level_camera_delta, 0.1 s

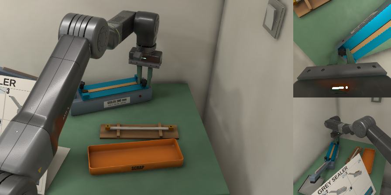R 29 693 1136, 0 100 0, -97 0 24, 24. Base. Camera 780, 3 56 83, 100 -5 0

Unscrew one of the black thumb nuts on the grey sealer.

R500500500500447500476
